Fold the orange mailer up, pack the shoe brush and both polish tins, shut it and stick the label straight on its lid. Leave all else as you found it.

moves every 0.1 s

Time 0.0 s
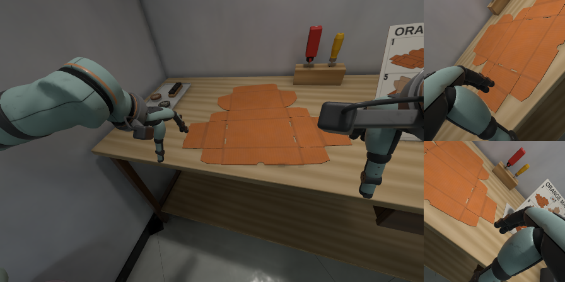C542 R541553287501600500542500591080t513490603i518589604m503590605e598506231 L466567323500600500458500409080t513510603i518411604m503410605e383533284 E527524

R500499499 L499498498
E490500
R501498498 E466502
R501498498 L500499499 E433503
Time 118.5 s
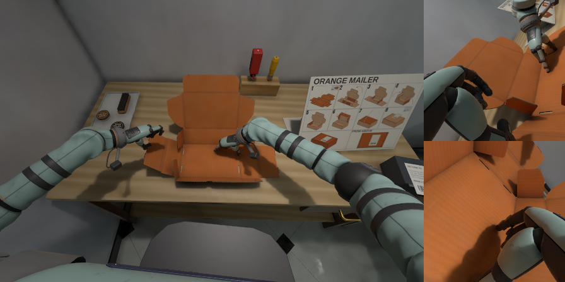C557 R513662340500600504402499519062t513487602i513587604m505536563e581597283 L449631335532591525428541444025t513487590i513434591m505463562e379593252 E505552

Rt504509502
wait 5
Ri501487503
hold
Rt503508501
hold
L501499501
Rt504509502
hold
hold
hold
Ri501487502
Rt503510502
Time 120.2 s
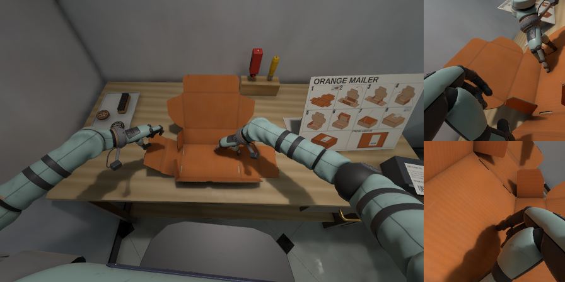C557 R513662340499600504402499519062t513487602i513587605m505536563e581597283 L449631335532591525428541444025t513487590i513434591m505463562e379593252 E505552

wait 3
Rt504511503
hold
hold
Ri501487503
hold
hold
Rt504511502
hold
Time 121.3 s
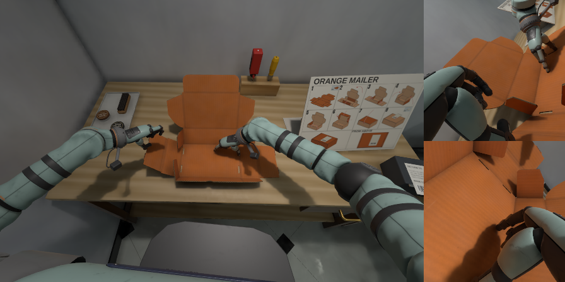C557 R513661340500600504402499519062t514487602i513587604m505536563e581597283 L449631335532591525428541444025t513487590i513434591m505463562e379593252 E505552

Rt504510502
Rt503509502
hold
hold
hold
hold
Rt503508501
hold
hold
Rt503509502
hold
hold
Ri500487503
hold
hold
Rt504510502
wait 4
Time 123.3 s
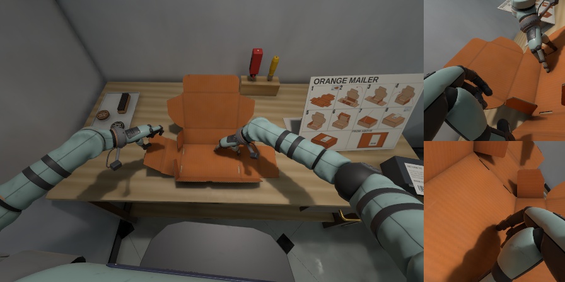C557 R513662340500600504402499519062t513487602i513587604m505536563e581597283 L449631335532591525428541444025t513487590i513434591m505463562e379593252 E505552

R506491495 L506495495496498505500t500502500i500498500
R511471493499501501500 L511491490492495509500t499507504i499492505
R519459494499505502500t500501501i501498500 L514489490491493510500t499511509i499487511
R529459493499510502500t497496501i500510498 L516491490491492510500t500514513i500484513
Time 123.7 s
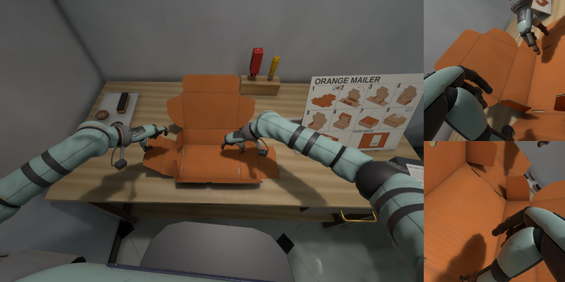C557 R519650337499600503403498524049t516495604i513577607m505536563e590593280 L453629331519597516429525435040t513495597i512422600m505463562e379591254 E505552

R536463493499511503500t497495500i500513497 L518496493492490509500t501516509i501486507
R540469494499511503500t497496499 L521500497493489507500t503512504i501492501
R540479496498513502500 L525506500494487505500t500507500
R537487499497514502500i500503499 L528510501495486504500
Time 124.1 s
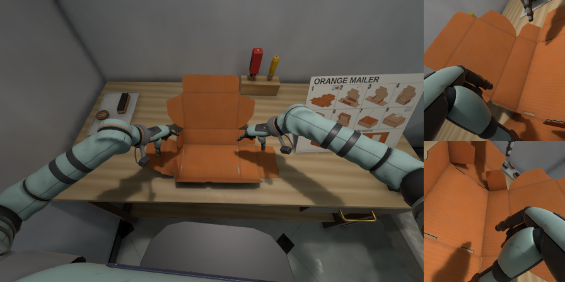C557 R535638336496600502409495542058t513490603i513586605m505536563e606586274 L462631330507599509440511421059t514510604i513413605m505463562e386598262 E505552

R528494501496515501500t500499500 L529512501496485503500
R520498503496516499500 L528514501496485503500
R517500506495517499500 L526518501495485503500
R516501508495517499500 L523521501496486502500
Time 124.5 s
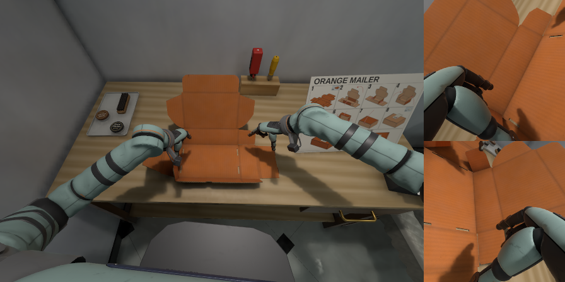C557 R544638338496600496423499563061t513489603i513589604m505536563e611583270 L474638331501600503459503409059t513510603i513413605m505463562e402609266 E505552

R515502509495517499500 L517526501497486501500
R514502510496516498500 L510531500498487501500
R512502511496516498500 L504537499499490501500
R509503512496517499500 L501539498501493500500
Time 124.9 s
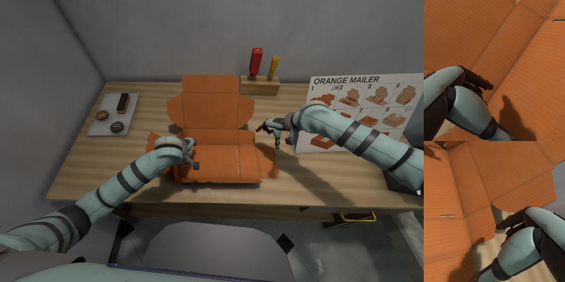C557 R550640343496599490441506581060t513489603i513589604m505536563e611582271 L478653331500600500476500403059t513510603i513414605m505463562e413616264 E505552

R506505513496516499500 L499529499
R503510514496514499500 L498518499
R501523516498508499500 L499513499
R500534516 L499511499
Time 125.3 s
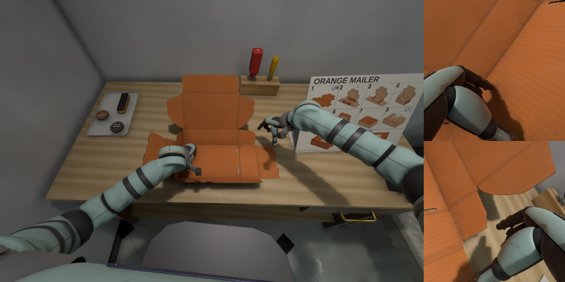C557 R552648350495599486455510589060t513489603i513589604m505536563e606585275 L478661331500600501477501403060t513511603i513413605m505463562e414617261 E505552

R500524510 L499507499
Li500497499
R499500500
Li500497499
hold
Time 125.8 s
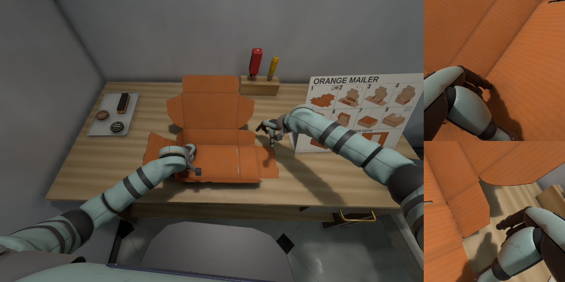C557 R552652352495599486455510589060t513489603i513589604m505536563e602588277 L478662332500600501477501403061t513511603i513412604m505463562e414617262 E505552

Li500497499
R499498501
hold
Li501498499
Lt500498501
